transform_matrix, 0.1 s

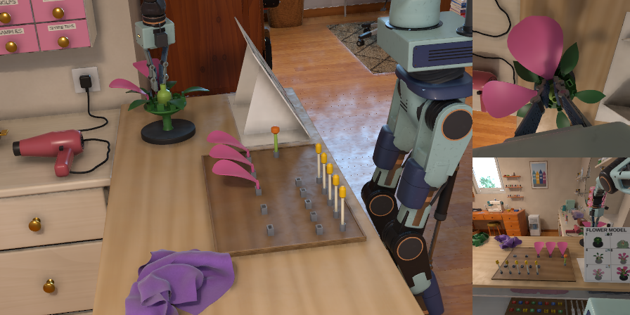R 735 -117 930, 6 -12 -99, -92 -39 0, 12. Base. Camera 650 1708 1527, -6 -90 -42, -99 10 -7
matrix: 0.388 -0.920 0.055 0.735 -0.912 -0.392 -0.125 -0.117 0.136 -0.002 -0.991 0.930; gripper: 0.012
base: 0.000 0.000 0.000

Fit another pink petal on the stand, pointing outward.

matrix: 0.387 -0.920 0.056 0.735 -0.912 -0.391 -0.125 -0.117 0.137 -0.002 -0.991 0.924; gripper: 0.000
